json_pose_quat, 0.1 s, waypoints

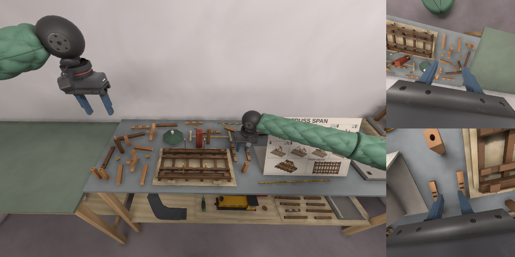R 676 -250 941, 0 0 -100, -1 100 0, 34. L 539 319 1294, 0 0 -100, 0 100 0, 59. Base. Head 1 43. Camera 145 3 1594, 73 2 -69, 3 -100 0
{"right": {"position": [0.676, -0.250, 0.941], "rotation": [0.001, 0.006, -1.000, 0.002], "gripper": 0.034}, "left": {"position": [0.539, 0.319, 1.294], "rotation": [0.000, 0.000, -1.000, 0.000], "gripper": 0.059}, "base": [0.000, 0.000, 0.000], "head": [0.025, 0.750]}

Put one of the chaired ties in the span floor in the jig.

{"right": {"position": [0.685, -0.225, 0.961], "rotation": [0.001, 0.007, -1.000, 0.001]}, "left": {"position": [0.539, 0.318, 1.295], "rotation": [0.001, 0.000, -1.000, 0.000]}, "head": [0.023, 0.749]}
